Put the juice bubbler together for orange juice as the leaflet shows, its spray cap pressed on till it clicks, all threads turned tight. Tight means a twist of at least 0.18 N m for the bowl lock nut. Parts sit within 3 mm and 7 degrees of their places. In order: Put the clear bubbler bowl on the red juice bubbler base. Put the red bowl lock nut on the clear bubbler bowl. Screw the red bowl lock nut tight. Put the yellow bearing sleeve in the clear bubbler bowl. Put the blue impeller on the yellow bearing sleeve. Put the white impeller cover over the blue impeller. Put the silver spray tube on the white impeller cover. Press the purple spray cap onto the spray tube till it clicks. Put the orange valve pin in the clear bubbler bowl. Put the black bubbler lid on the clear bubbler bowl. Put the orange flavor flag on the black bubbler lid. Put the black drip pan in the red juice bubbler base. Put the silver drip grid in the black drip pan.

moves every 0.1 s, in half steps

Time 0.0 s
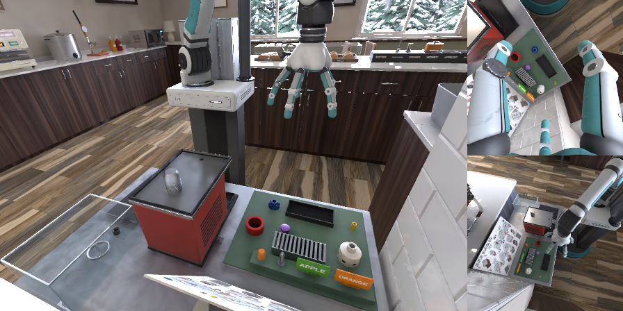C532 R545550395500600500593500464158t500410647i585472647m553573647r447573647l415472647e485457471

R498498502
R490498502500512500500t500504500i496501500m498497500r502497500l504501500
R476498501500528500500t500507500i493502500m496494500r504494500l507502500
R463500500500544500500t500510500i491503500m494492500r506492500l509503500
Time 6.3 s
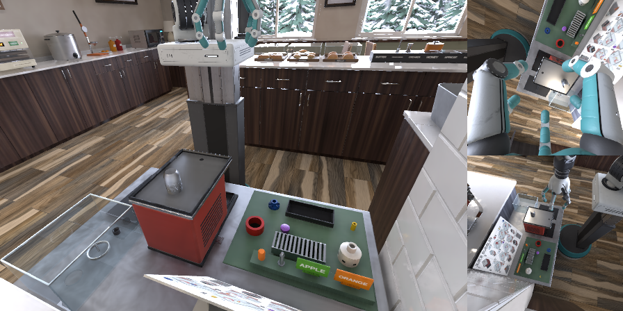C532 R497510394500600500421500438099t500442647i555482647m534547647r466547647l445482647e466406482

B500508500
B499517500
B498525500
B498533500
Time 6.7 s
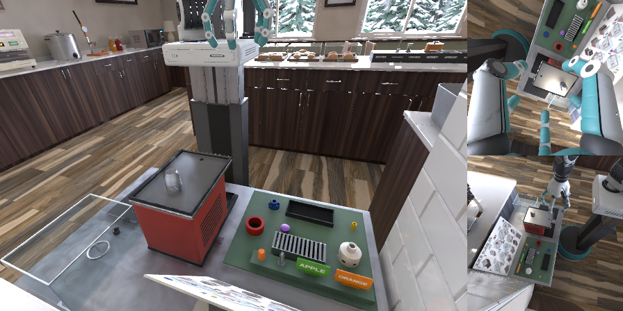C532 R505510392500600500421500438099t500442647i555482647m534547647r466547647l445482647e472406480

B498539500
B497545500
B497549500
R498498502 B497553500
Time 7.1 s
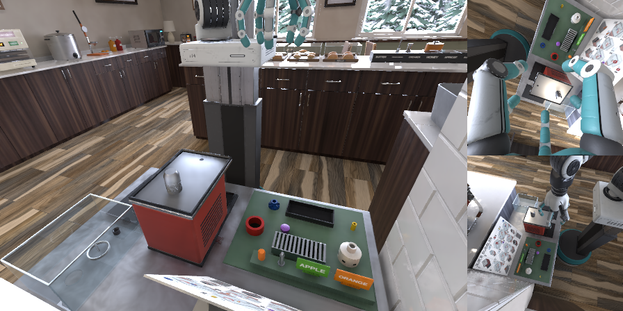C532 R524510386500600500421500438099t500442647i555482647m534547647r466547647l445482647e490406474

B497555500
B496557500
B496556500
B497555500
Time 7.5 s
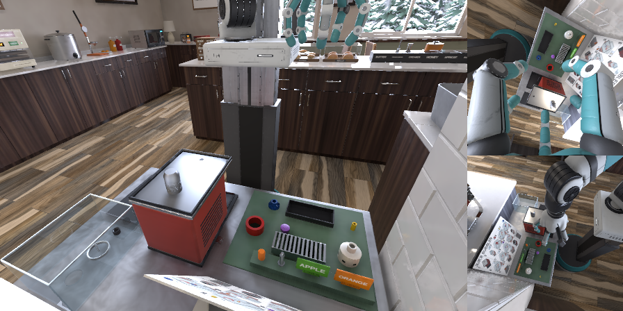C532 R547510378500600500421500438099t500442647i555482647m534547647r466547647l445482647e513406467

B497552500
B497548500
B497543500
B498538500
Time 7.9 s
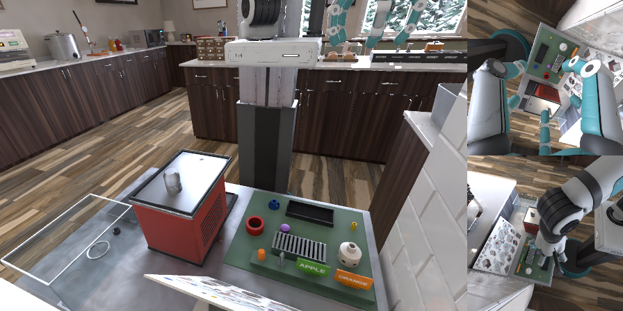C532 R566510372500600500421500438099t500442647i555482647m534547647r466547647l445482647e533406461

B498531500
B499523500
B499515500
B500507500
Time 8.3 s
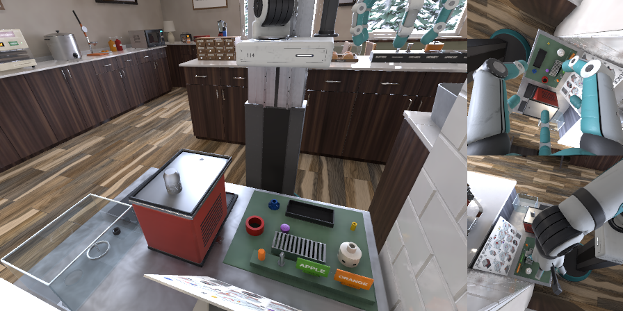C532 R575510369500600500421500438099t500442647i555482647m534547647r466547647l445482647e543406458

hold
hold
hold
hold
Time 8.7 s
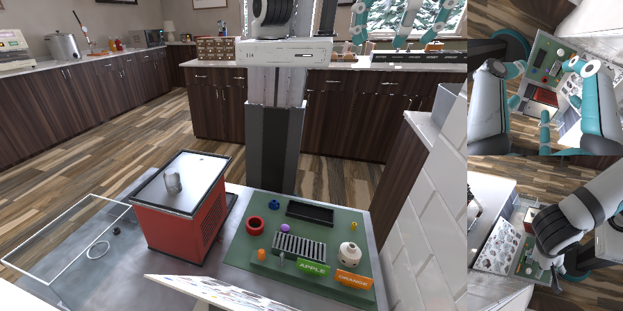C532 R574510369500600500421500438099t500442647i555482647m534547647r466547647l445482647e543406457

R482508502500508500500t500501500i499500500m500499500r501499500l501501500
R456516504500518500500t500505500i496502500m497496500r503496500l504502500
R425528505500530500500t500508500i492503500m495493500r505493500l508503500
R402540504500540500500t500510500i490503500m494492500r506492500l510503500
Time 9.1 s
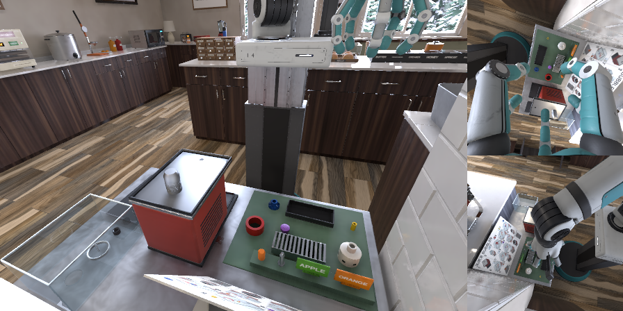C532 R563515369500600501412501452088t500448647i550484647m530542647r470542647l451484647e542406457

R390548502500548500500t500511500i489503500m494491500r506491500l511503500
R384550504498550500500t500511500i489504500m493491500r506491500l511503500
R382552504498550502500t500511500i489504500m493490500r507490500l511504500
R382550504500550502500t500511500i489504500m493490500r507490500l511504500
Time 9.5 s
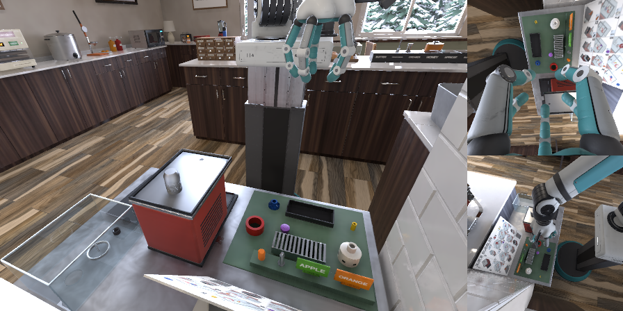C532 R539526370501600501401501488060t500462647i537488647m523531647r477531647l463488647e537406455

R384550504500550502500t500506500i495502500m497496500r503496500l505502500
R384550504498550502500t500506500i495502500m497496500r503496500l505502500
R382552504498550502500t500504498i494502498m496495498r504495498l506502498
R382552504500550500500t500513494i482506492m488484492r512484492l518506492
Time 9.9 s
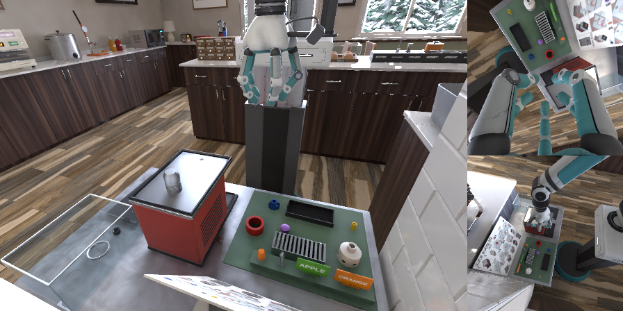C532 R514538371501600500403501525044t500470646i529491646m518524646r482524646l471491646e530409448

R382550502500550500500t500501500i499500500m499499500r501499500l501500500
R382550502498550502500t500505499i493502498m496495498r504495498l507502498
R382550504498550502500t500494503i507497504m505506504r495506504l493497504
R382550504500550502500
